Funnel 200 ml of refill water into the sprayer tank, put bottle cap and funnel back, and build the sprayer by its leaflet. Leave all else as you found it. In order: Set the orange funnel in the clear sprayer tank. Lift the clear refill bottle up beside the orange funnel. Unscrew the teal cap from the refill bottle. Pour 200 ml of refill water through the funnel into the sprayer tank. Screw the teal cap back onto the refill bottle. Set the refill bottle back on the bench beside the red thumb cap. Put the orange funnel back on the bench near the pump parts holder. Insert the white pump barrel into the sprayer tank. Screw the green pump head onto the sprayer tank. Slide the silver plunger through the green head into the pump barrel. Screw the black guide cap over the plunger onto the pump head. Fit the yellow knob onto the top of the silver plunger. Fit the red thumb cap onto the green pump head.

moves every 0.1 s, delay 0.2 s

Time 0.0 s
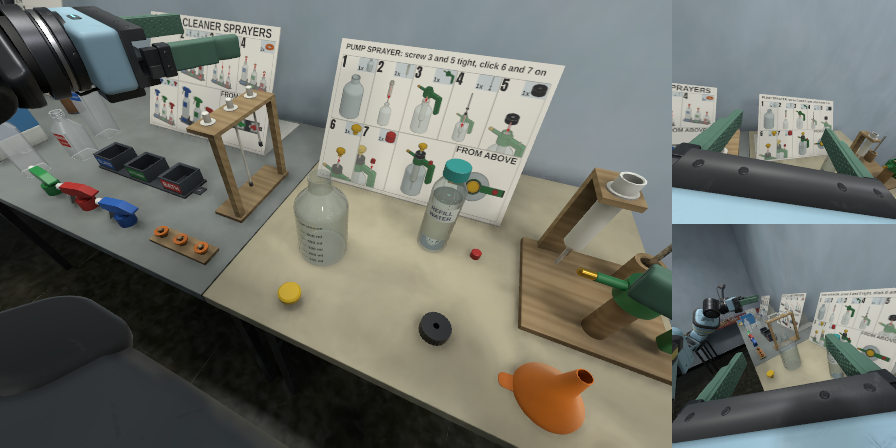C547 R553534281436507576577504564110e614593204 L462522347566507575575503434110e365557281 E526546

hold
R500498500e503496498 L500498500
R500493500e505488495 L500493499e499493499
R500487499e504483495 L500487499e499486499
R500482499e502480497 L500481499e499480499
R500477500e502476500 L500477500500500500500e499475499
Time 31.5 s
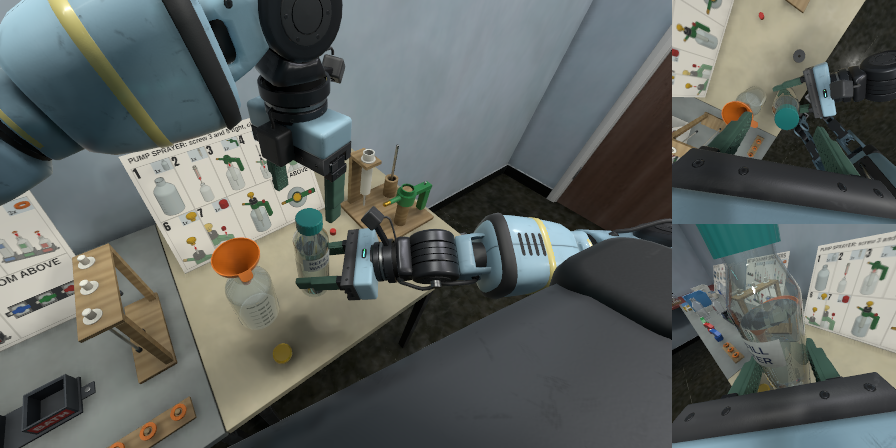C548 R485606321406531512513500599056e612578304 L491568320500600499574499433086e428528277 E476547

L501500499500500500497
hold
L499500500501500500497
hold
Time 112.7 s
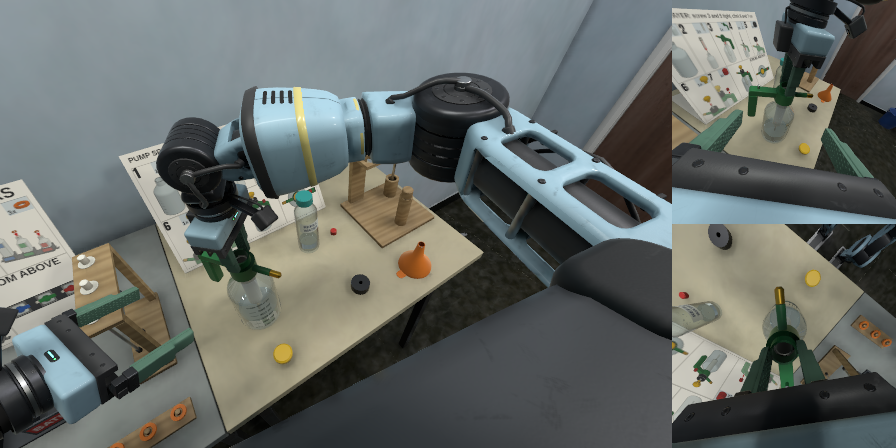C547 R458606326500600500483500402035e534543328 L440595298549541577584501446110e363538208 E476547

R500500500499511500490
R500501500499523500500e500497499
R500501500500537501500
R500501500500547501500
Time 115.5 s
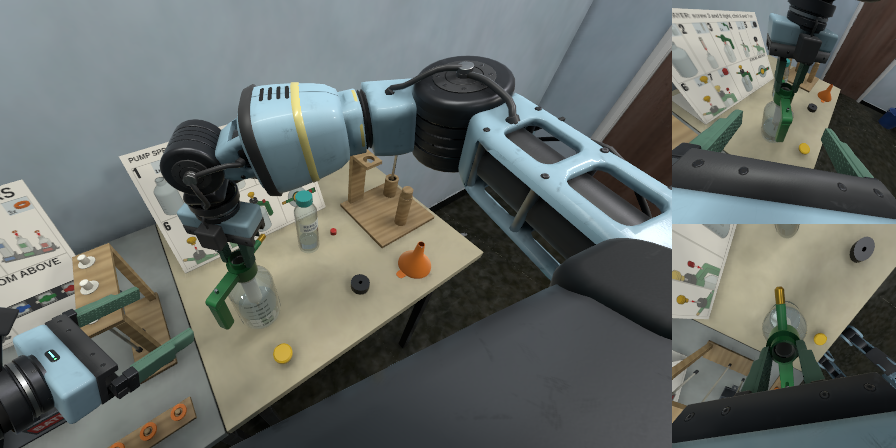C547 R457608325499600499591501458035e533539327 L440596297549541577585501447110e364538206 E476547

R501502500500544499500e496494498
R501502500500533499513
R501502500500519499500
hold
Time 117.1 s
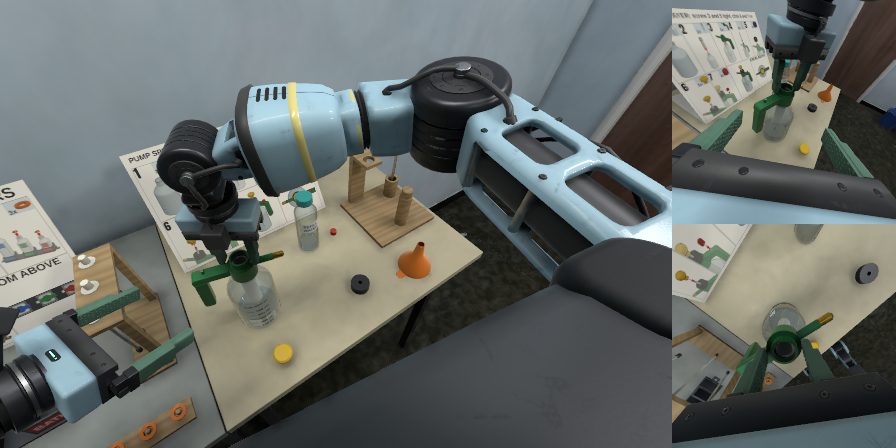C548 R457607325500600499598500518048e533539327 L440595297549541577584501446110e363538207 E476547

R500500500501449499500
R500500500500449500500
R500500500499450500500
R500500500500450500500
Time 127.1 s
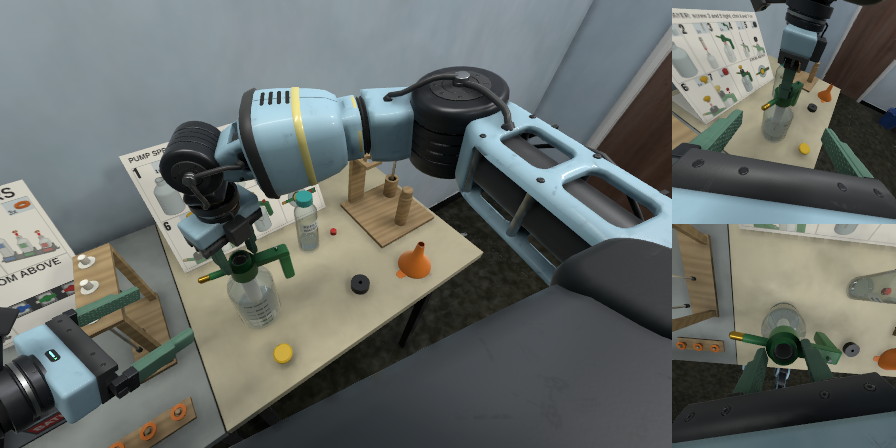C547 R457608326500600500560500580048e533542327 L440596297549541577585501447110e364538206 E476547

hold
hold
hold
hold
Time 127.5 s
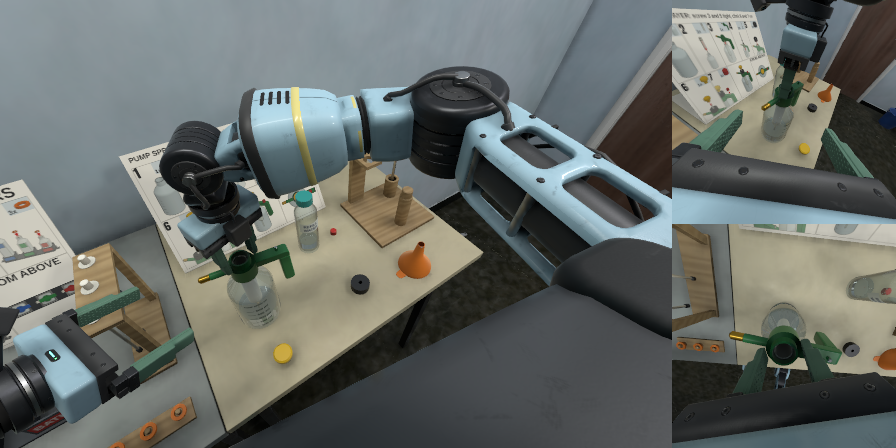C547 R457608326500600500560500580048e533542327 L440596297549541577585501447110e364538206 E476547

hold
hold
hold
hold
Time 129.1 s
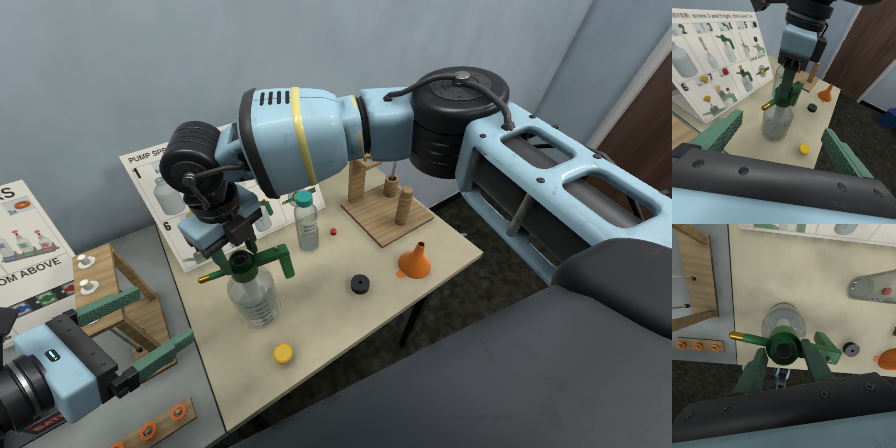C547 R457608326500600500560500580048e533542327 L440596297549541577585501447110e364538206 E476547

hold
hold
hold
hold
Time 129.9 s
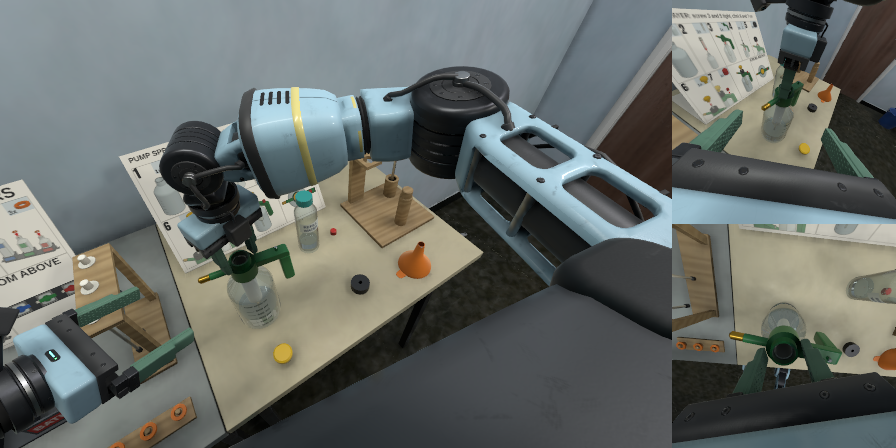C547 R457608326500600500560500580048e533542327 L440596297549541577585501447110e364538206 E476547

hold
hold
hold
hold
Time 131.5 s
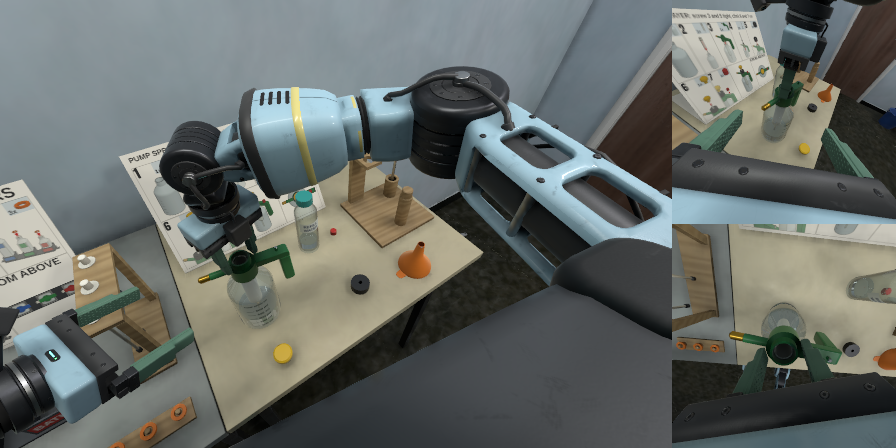C547 R457608326500600500560500580048e533542327 L440596297549541577585501447110e364538206 E476547

hold
hold
hold
hold
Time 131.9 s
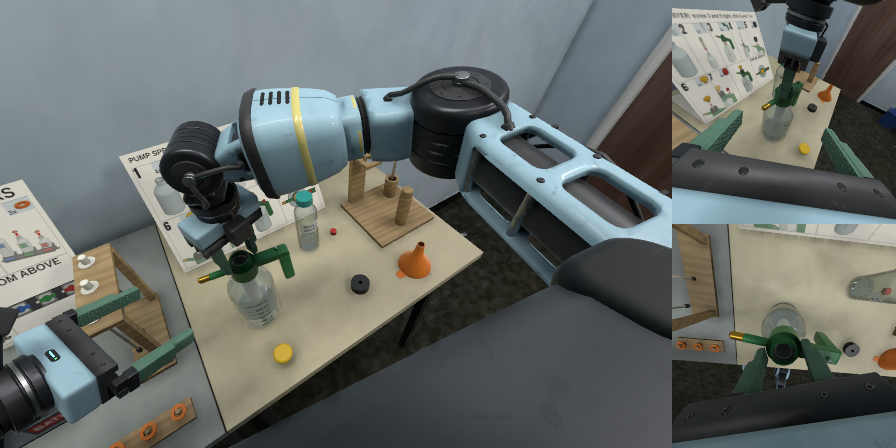C547 R457608326500600500560500580048e533542327 L440596297549541577585501447110e364538206 E476547

hold
hold
hold
hold
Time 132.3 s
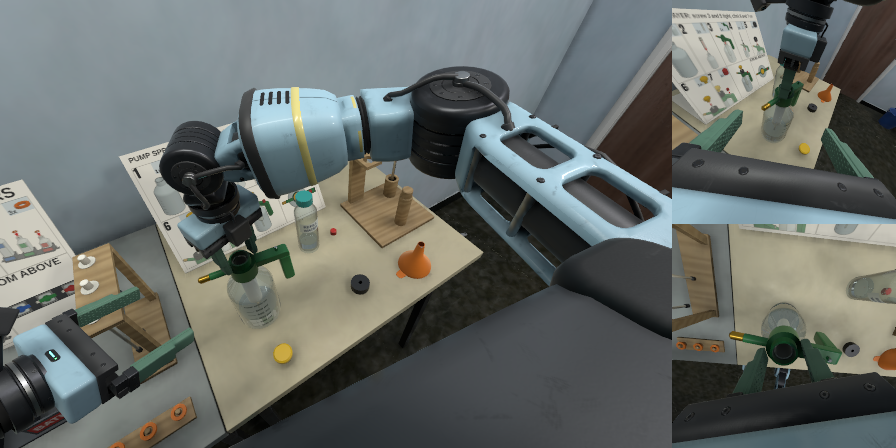C547 R457608326500600500560500580048e533542327 L440596297549541577585501447110e364538206 E476547

hold
hold
hold
hold
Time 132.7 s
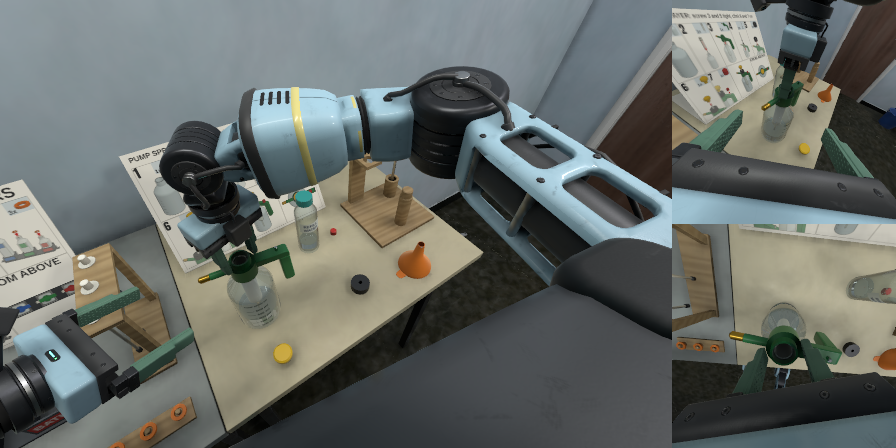C547 R457608326500600500560500580048e533542327 L440596297549541577585501447110e364538206 E476547

hold
hold
hold
hold
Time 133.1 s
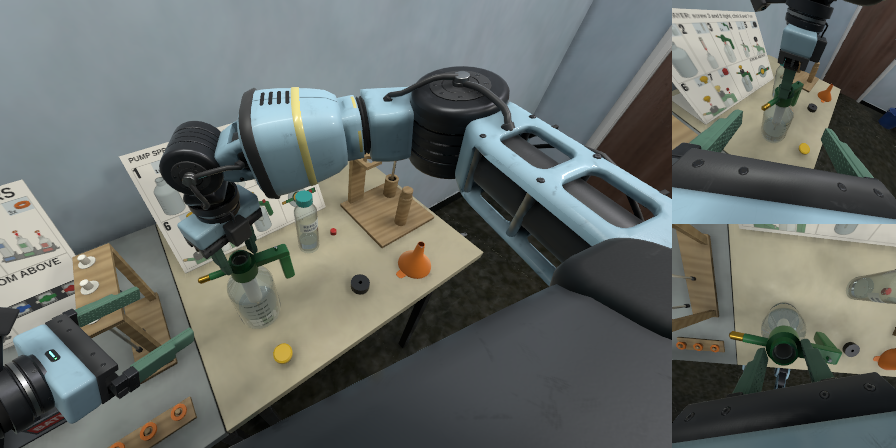C547 R457608326500600500560500580048e533542327 L440596297549541577585501447110e364538206 E476547

hold
hold
hold
hold
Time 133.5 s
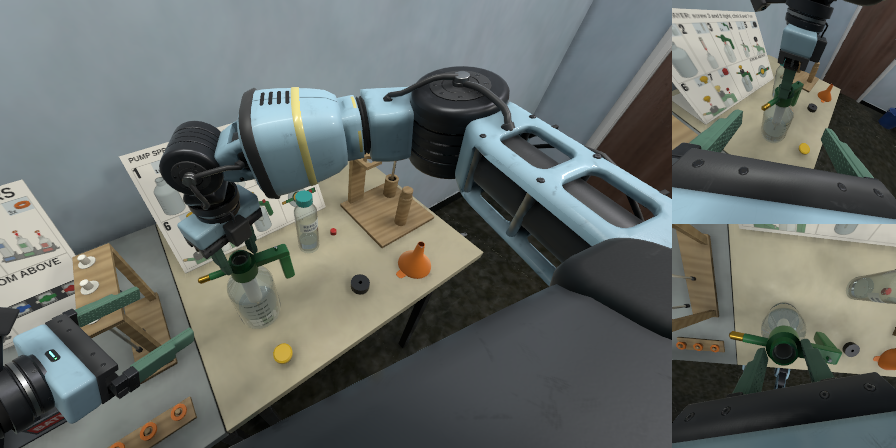C547 R457608326500600500560500580048e533542327 L440596297549541577585501447110e364538206 E476547

hold
hold
hold
hold
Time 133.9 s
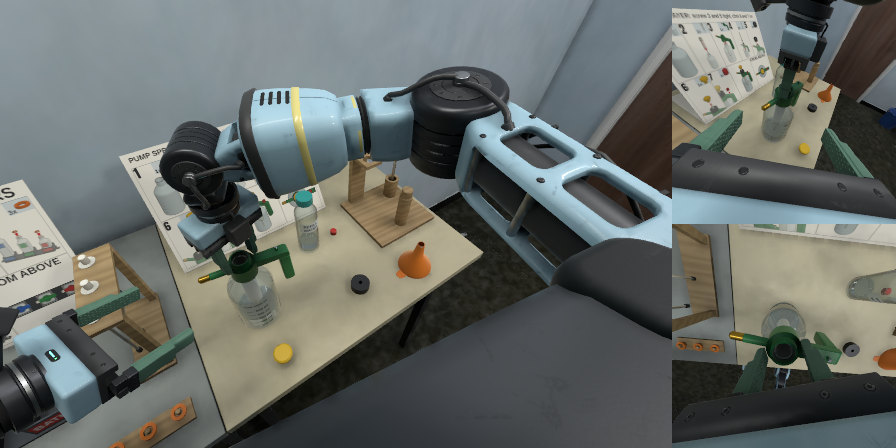C547 R457608326500600500560500580048e533542327 L440596297549541577585501447110e364538206 E476547

hold
hold
hold
hold
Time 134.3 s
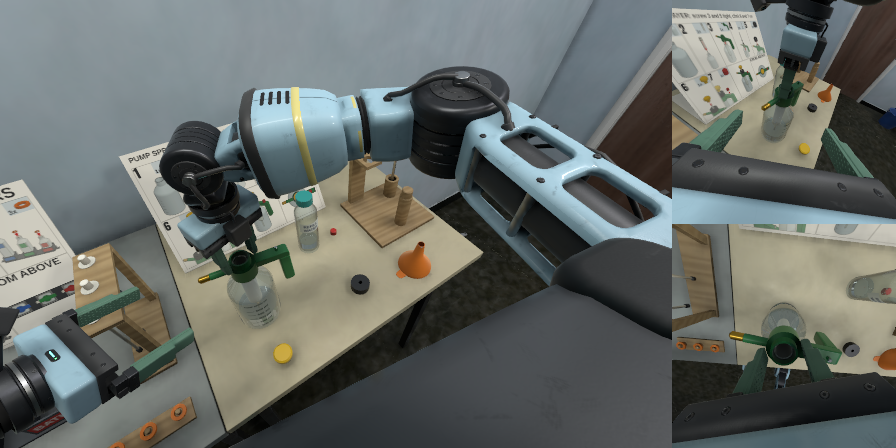C547 R457608326500600500560500580048e533542327 L440596297549541577585501447110e364538206 E476547

hold
hold
L508506495
L517514490e500518506
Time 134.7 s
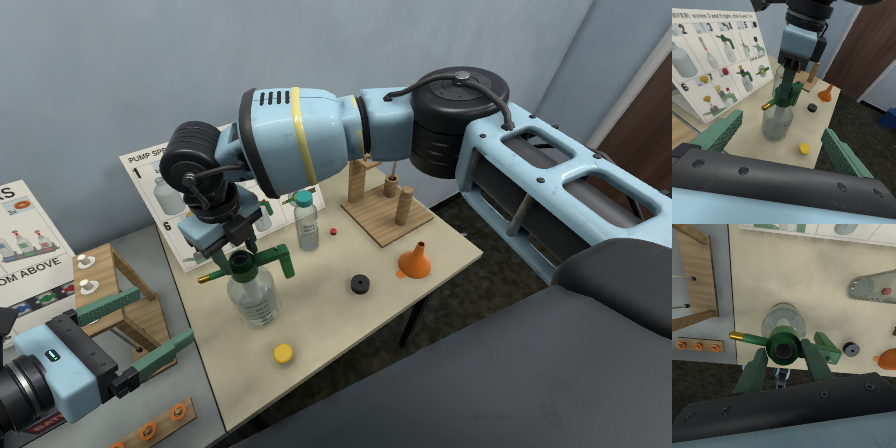C547 R457608326500600500560500580048e533542327 L440596297549541577585501447110e364538206 E476547

L521526486501498499500
L520537487502495499500
L515542502503495499500
L509544520502496499500
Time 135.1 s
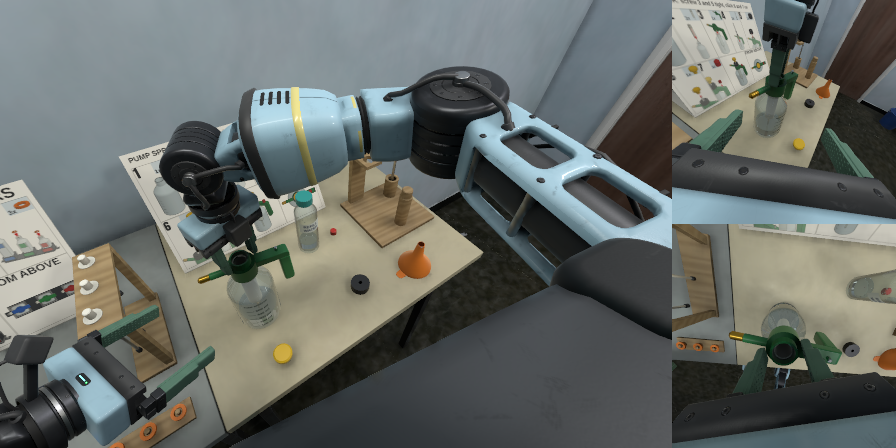C547 R457608325500600500560500580048e533542327 L448607292546539580586500450110e364551210 E476547

L506544532501497499500e515534532
L504543536501498500500e518531532
L503540535501498500500e519530527
L503536531501498500500e519528522
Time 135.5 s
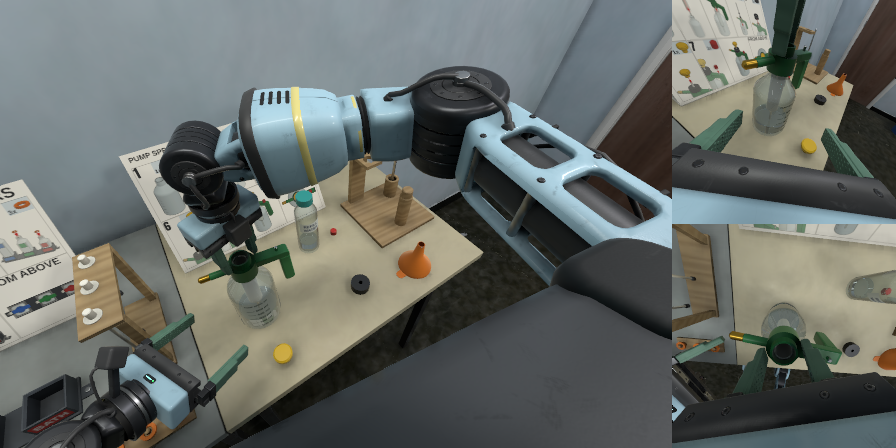C547 R457608326500600500560500580048e533541327 L452628306542536583589500454110e371567223 E476547

L502528524501498500500e516521516
L501519518
L503512516
L507509518
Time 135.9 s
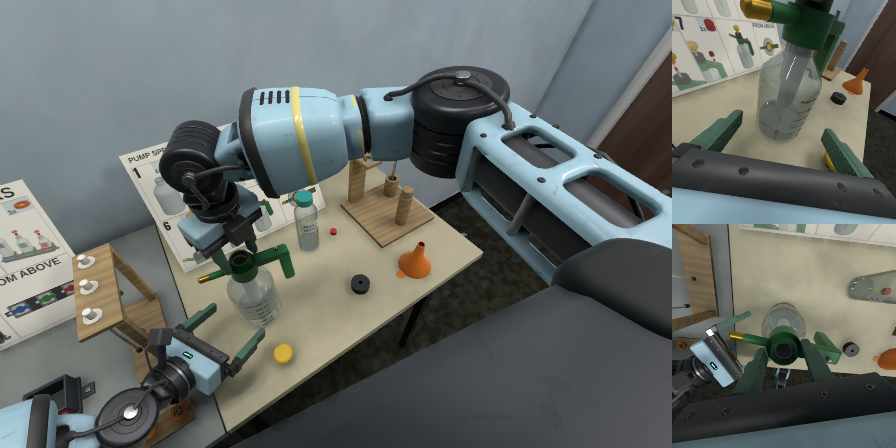C547 R458608327500600500561500579048e533541328 L454637317542534584590500456110e377576232 E476547

L510508521
L510509523
L509509520
L507507515500499500493
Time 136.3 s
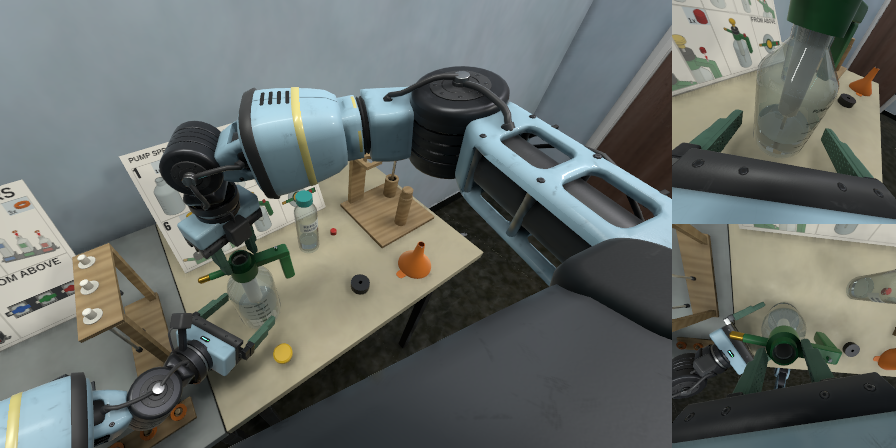C547 R457608326500600500560500580048e533542327 L458642326541534585590500457110e383581237 E476547

L503503508
hold
hold
hold
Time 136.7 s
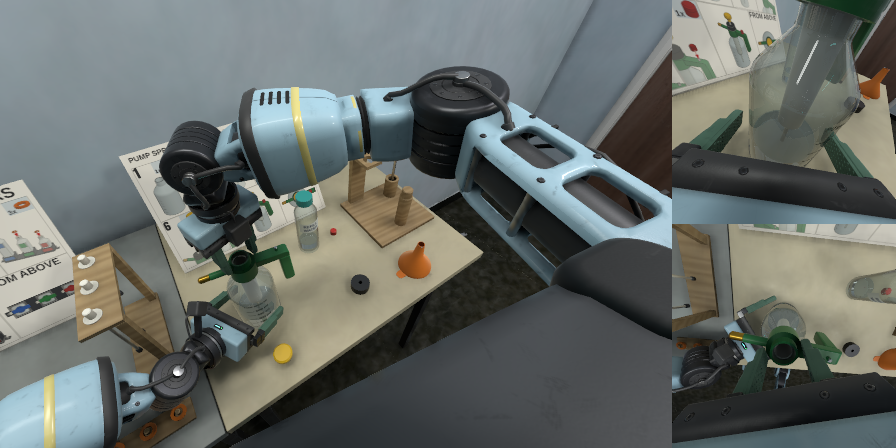C547 R457608325500600500560500580048e533541327 L459644329540534585590500457110e386582240 E476547

L500500500500501500493
hold
L500500500500500500493
hold
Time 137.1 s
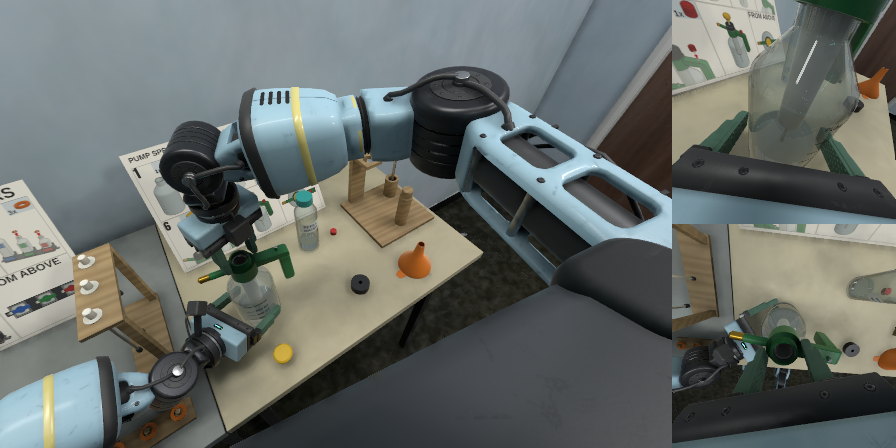C547 R457608325500600500560500580048e533542327 L460644329541534585590500456096e386582240 E476547

L500500500500500500493
hold
hold
hold
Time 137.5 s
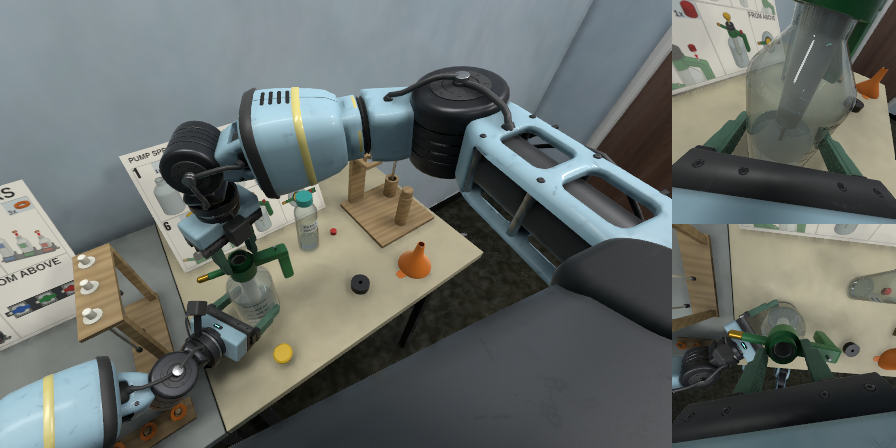C547 R457608325500600500560500580048e533542327 L460644329541534585590500457091e386582240 E476547

hold
hold
hold
hold
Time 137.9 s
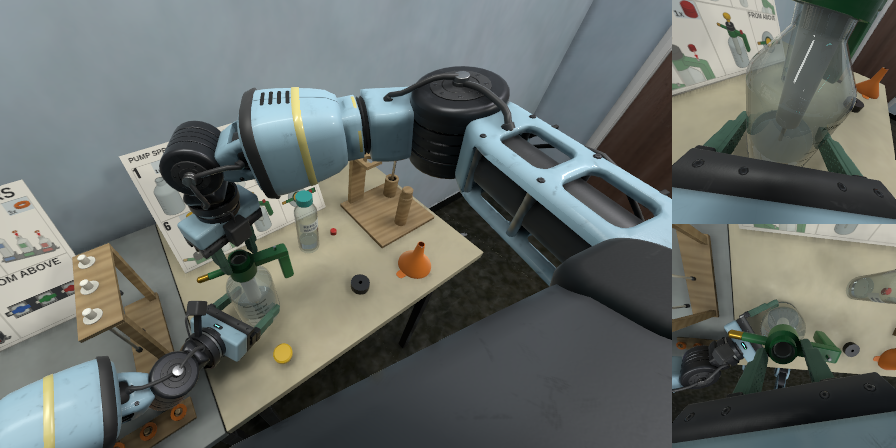C547 R457608325500600500560500580048e533542327 L460644329541534585590500457091e386582240 E476547

hold
hold
hold
hold
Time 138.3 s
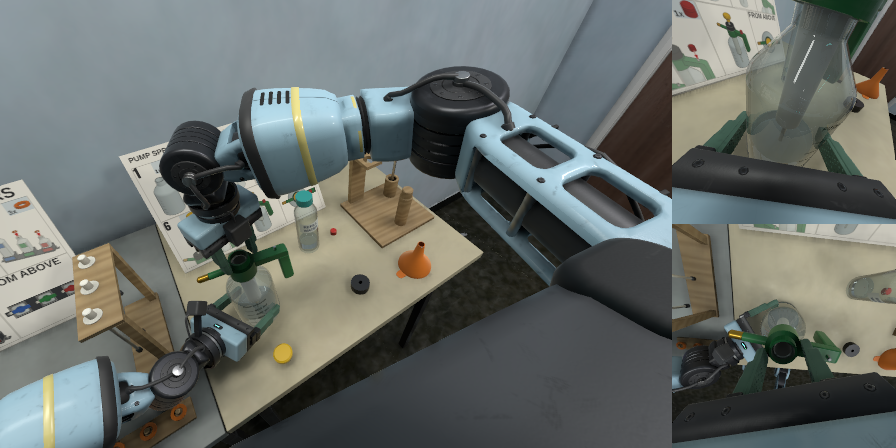C547 R457608325500600500560500580048e533542327 L460644329541534585590500457091e386582240 E476547

hold
hold
hold
hold
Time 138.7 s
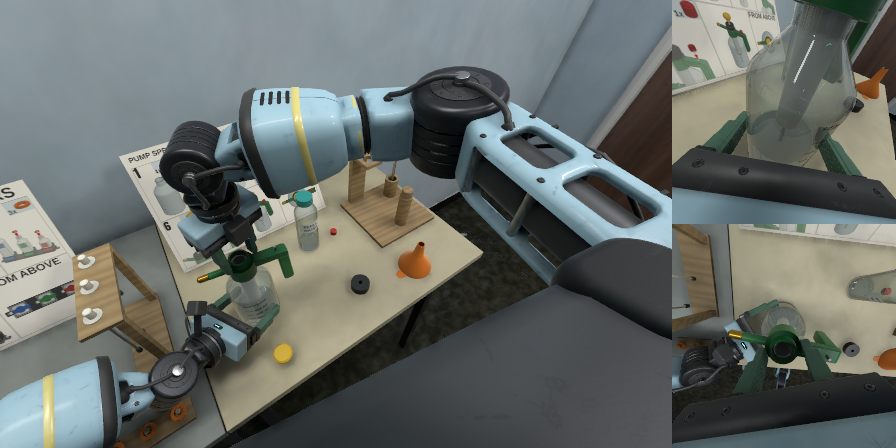C547 R457608325500600500560500580048e533542327 L460644329541534585590500457091e386582240 E476547

hold
hold
hold
hold
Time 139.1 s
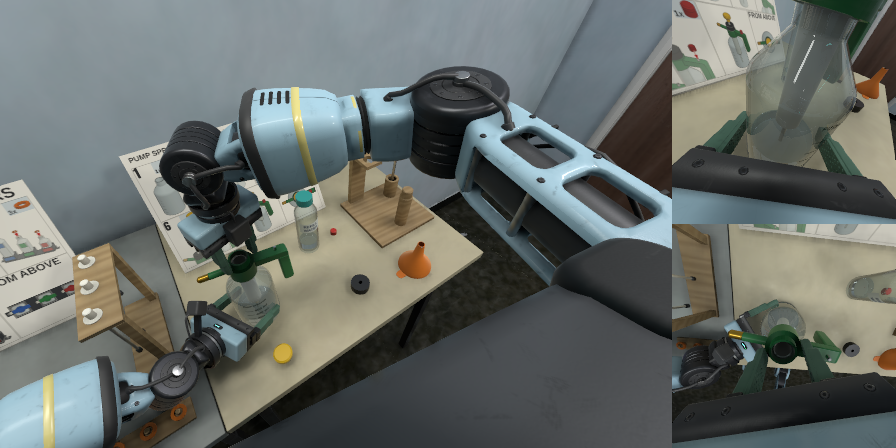C547 R457608325500600500560500580048e533542327 L460644329541534585590500457091e386582240 E476547

hold
hold
hold
hold
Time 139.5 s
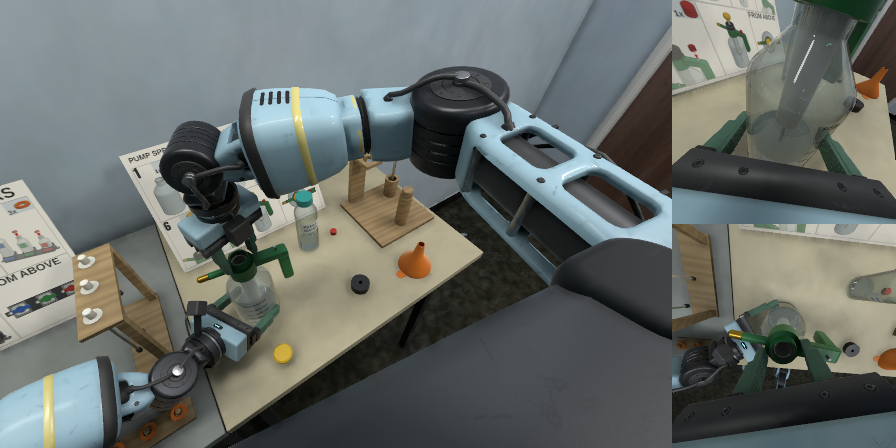C547 R457608325500600500560500580048e533542327 L460644329541534585590500457091e386582240 E476547

hold
hold
hold
hold
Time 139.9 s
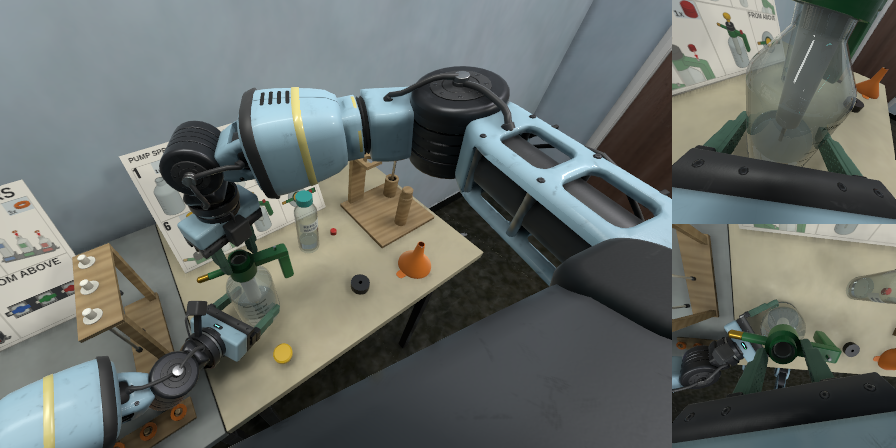C547 R457608325500600500560500580048e533542327 L460644329541534585590500457091e386582240 E476547

hold
hold
hold
hold
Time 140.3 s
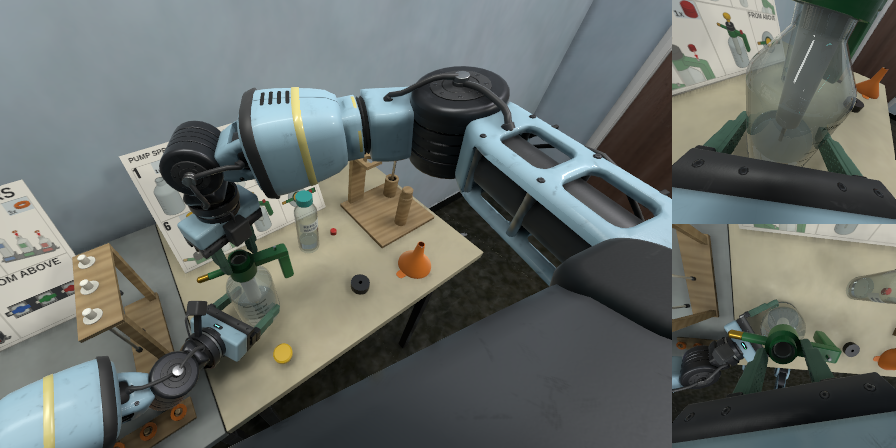C547 R457608325500600500560500580048e533542327 L460644329541534585590500457091e386582240 E476547

hold
hold
hold
hold
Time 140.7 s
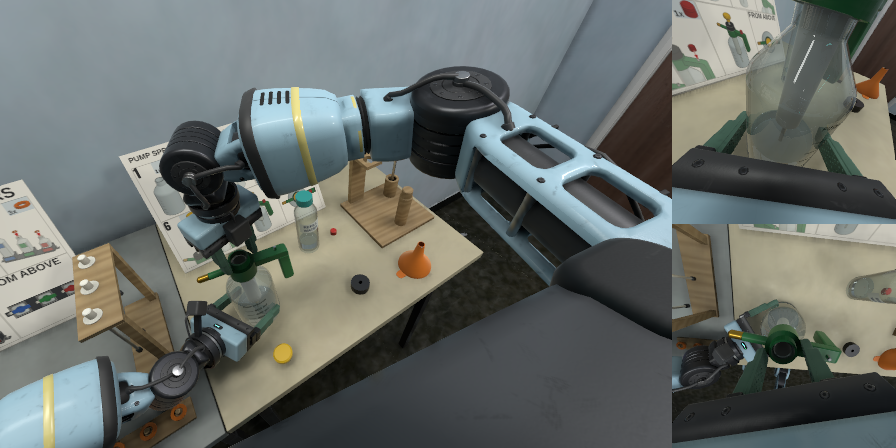C547 R457608325500600500560500580048e533542327 L460644329541534585590500457091e386582240 E476547

hold
hold
hold
hold
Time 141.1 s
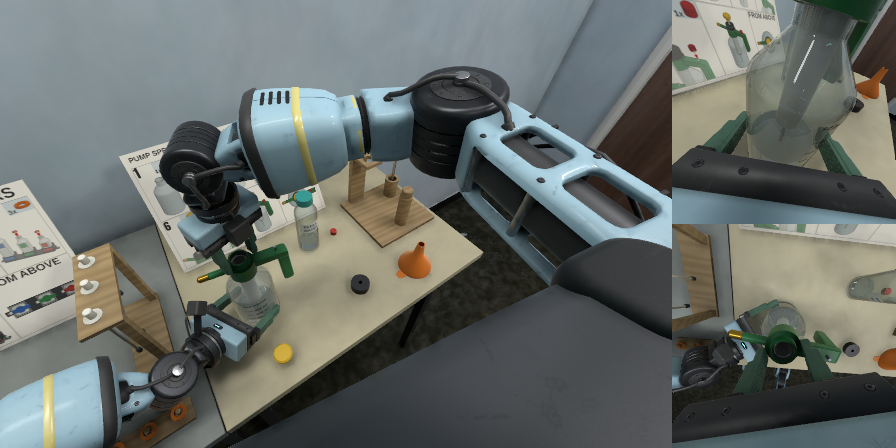C547 R457608325500600500560500580048e533542327 L460644329541534585590500457091e386582240 E476547

hold
hold
hold
hold
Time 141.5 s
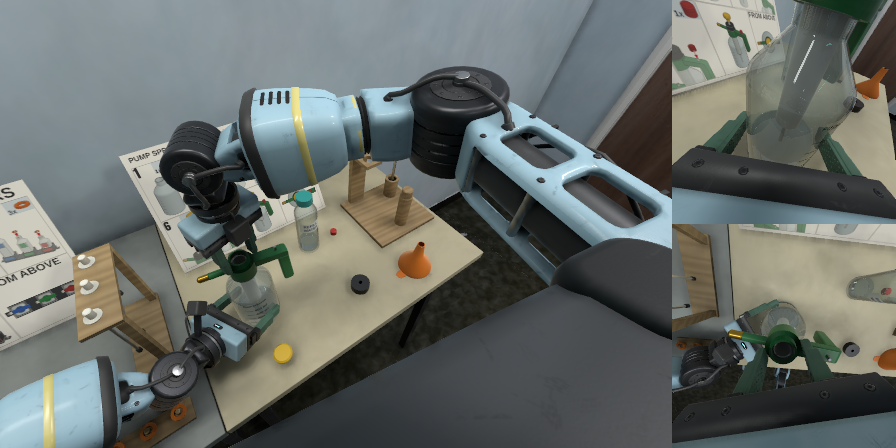C547 R457608325500600500560500580048e533542327 L460644329541534585590500457091e386582240 E476547

hold
hold
R499500499500500500460
R499500499500500500460
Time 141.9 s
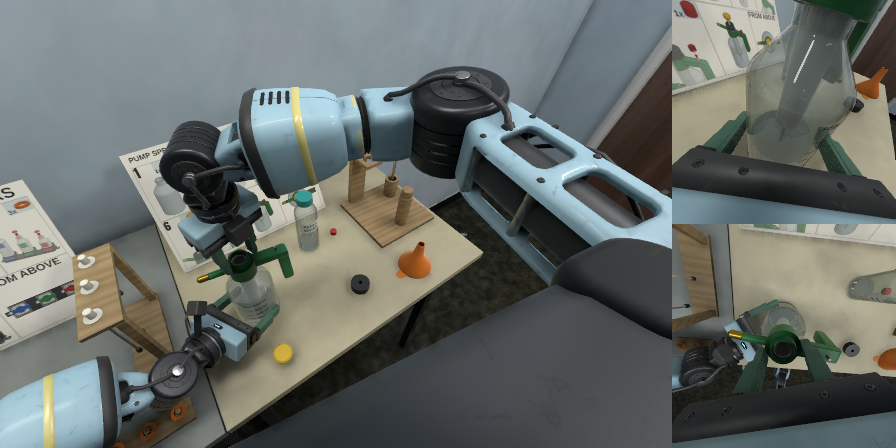C547 R457608325500600500560500580048e533542327 L460644329541534585590500457091e386582240 E476547

R499500500500500500460
R500500500500500500490
R500500500500500500490
R500501500500500500490
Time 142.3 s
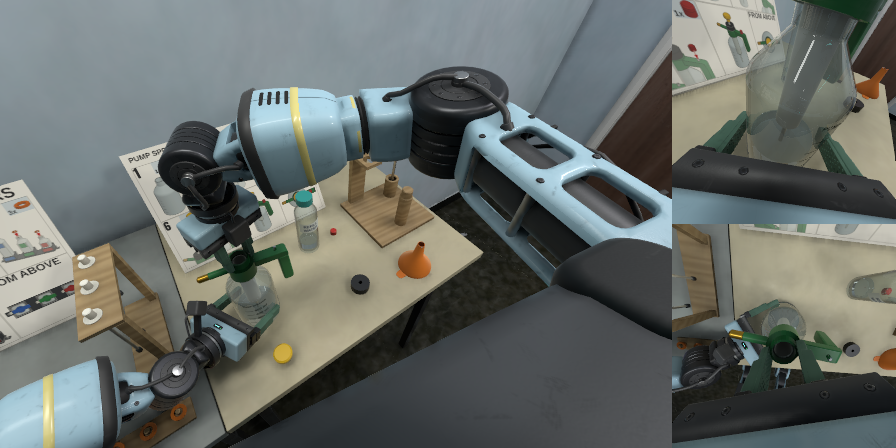C547 R457608325500600500560500580035e533542327 L460644329541534585590500457091e386582240 E476547

R500501500500501500500
R500501500500507500500
R499501500500514500500
R500501500500517500500
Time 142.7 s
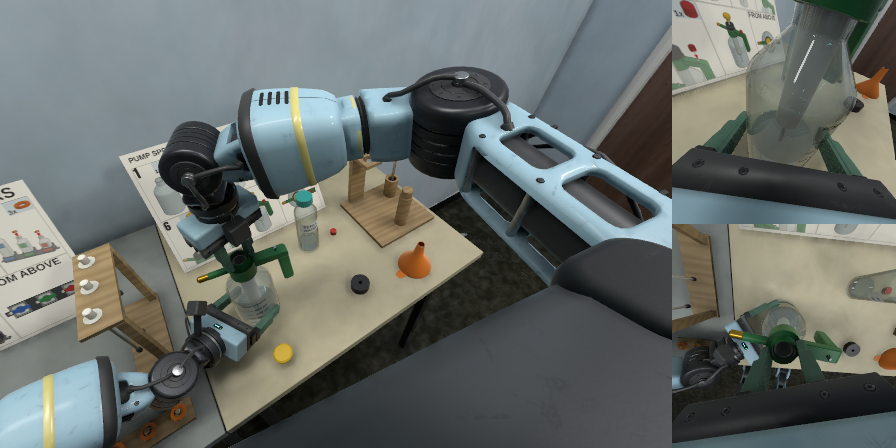C547 R457608325500600499564500577035e533542327 L460644329541534585590500457091e386582240 E476547

R500501500500518500500
R500501500500518500500
R500501500500517500500e499496500
R500501500500517500500
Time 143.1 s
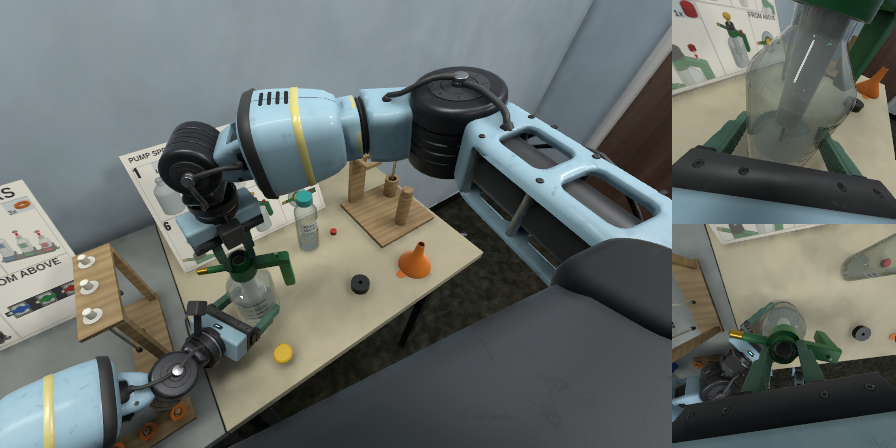C547 R457608325500600499582500558035e533542327 L460644329541534585590500457091e386582240 E476547

R500501500500517500500
R500501501500517500500
R500501501500517501500
R500501500500514501500
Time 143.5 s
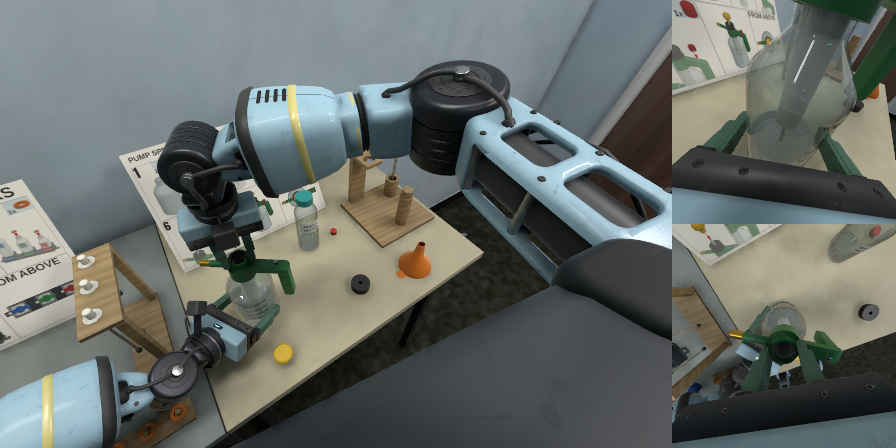C547 R457608326500600499594500534035e533540328 L460643330542534584590500456091e386582242 E476547

R500501501500510500500
R500501501500508500500
R500501500501508501500
R500501500501508501500
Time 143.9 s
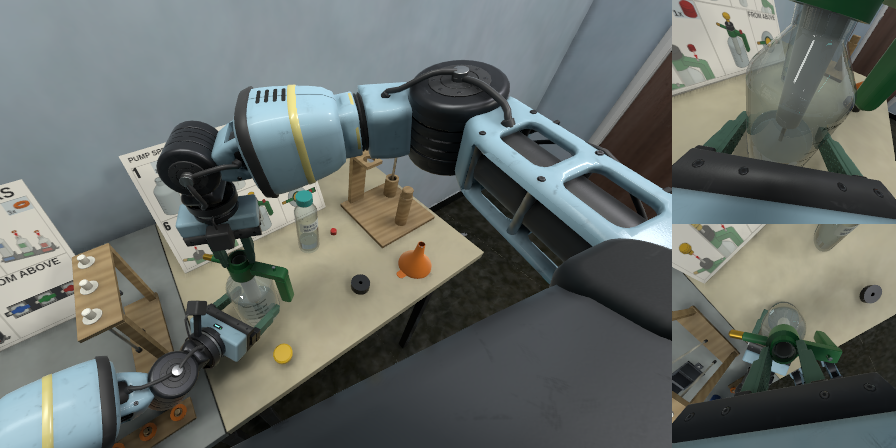C547 R457608326500600499598500518035e533540327 L460643330542534584590500455091e386582242 E476547

R500501501500509500500 L500500500500499500500
R500501501500509500500
R500501501501508501500
R500501501501506501500
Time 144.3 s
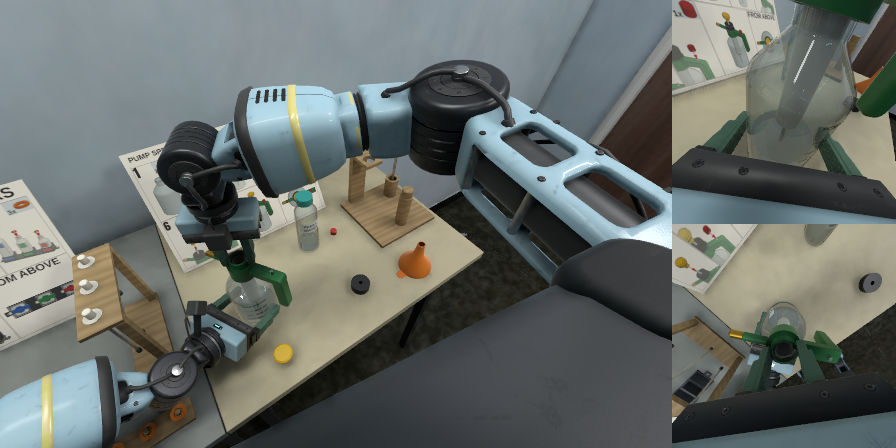C547 R457608326500600499600500506035e532539327 L460643330542534584590500455091e386582242 E476547

R500501501500505500500
R500501501500504500500
R500501501501503501500
R500501501501503501500
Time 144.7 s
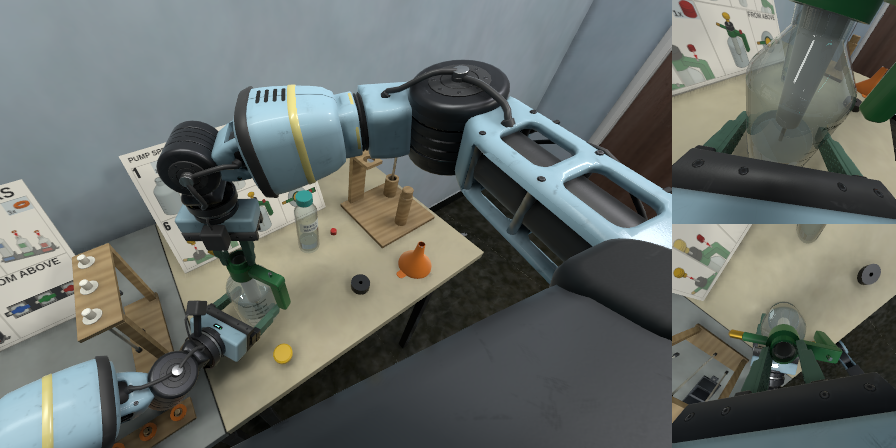C547 R457608326500600499600500499035e532539327 L460643330542534584590500455091e386582242 E476547

R500501501500504500500
R500501501500504500500
R500501501501503501500
R500501501501503501500
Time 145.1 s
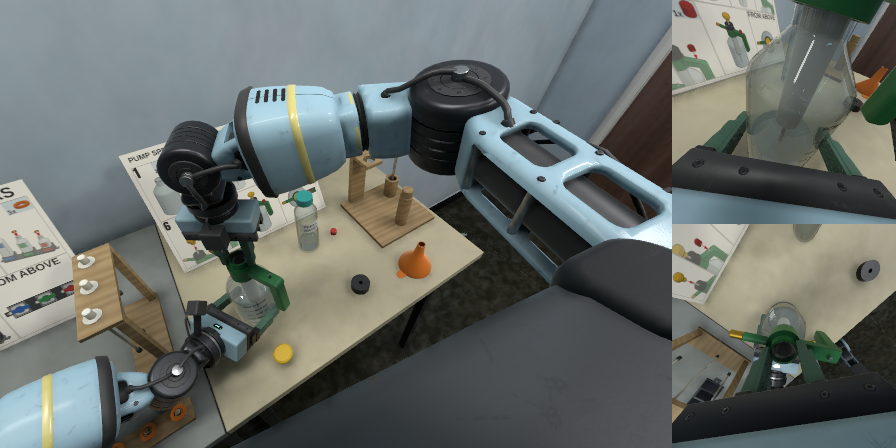C547 R457608326500600499600499495035e532539327 L460643330542534584590500455091e386582242 E476547

R500501501501504500500
R500501501500504500500
R500501501500504501500
R500500500500500500500 L500500500500500500500
